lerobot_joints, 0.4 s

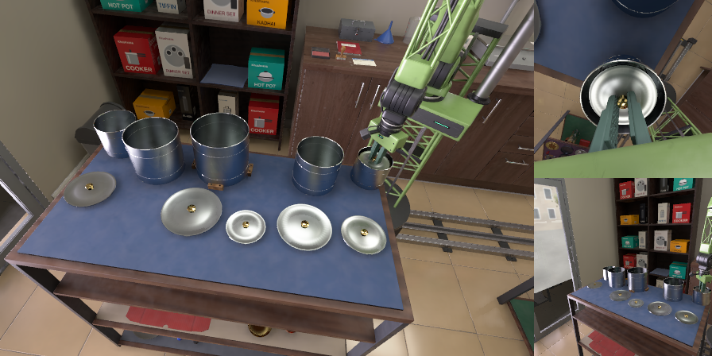R joints -5 34 139 0 7 22, 584 43 990, 0 0 -100, -30 -95 0, 15. Torso joints 755. Base. Camera 1360 205 1610, -54 -43 -72, -66 74 6
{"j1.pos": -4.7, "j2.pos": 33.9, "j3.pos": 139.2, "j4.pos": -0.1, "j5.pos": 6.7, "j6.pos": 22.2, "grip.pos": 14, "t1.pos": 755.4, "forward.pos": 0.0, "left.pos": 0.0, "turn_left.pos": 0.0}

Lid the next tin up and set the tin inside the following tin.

{"j1.pos": -4.7, "j2.pos": 33.8, "j3.pos": 139.2, "j4.pos": -0.1, "j5.pos": 6.9, "j6.pos": 22.1, "grip.pos": 29, "t1.pos": 755.0, "forward.pos": 0.0, "left.pos": 0.0, "turn_left.pos": 0.0}
